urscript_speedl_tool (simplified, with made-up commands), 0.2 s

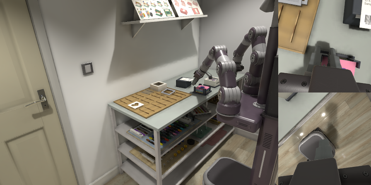R 778 531 1491, -3 99 10, 98 1 21, 0. L 444 552 1514, -36 86 35, 70 0 72, 19. Base. Camera 1445, -3 37 93, 100 8 0

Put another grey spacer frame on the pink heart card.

right: speedl(in_tool([0.000, 0.000, 0.000, 0.00, 0.00, 0.00]), a=5)
right: rq_move(255)
left: speedl(in_tool([0.129, -0.159, 0.101, -0.02, -0.07, 0.04]), a=5)
left: rq_move(203)
set_base([0.000, 0.000, 0.00])
